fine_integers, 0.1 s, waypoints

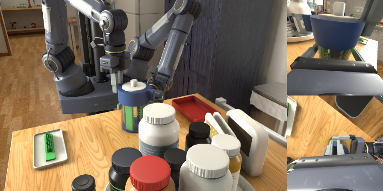R 439 -43 132, 0 -1 -100, -62 78 0, 11. L 492 -3 65, 61 -79 -13, -79 -61 0, 110. Base. Camera 1164 -245 443, -84 35 -41, 39 92 -2
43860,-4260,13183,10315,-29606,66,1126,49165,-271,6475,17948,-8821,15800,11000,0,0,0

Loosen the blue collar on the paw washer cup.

43514,-3756,13123,9200,-30021,37,18,49059,-119,6463,17958,-8846,15790,7000,-6,6,2
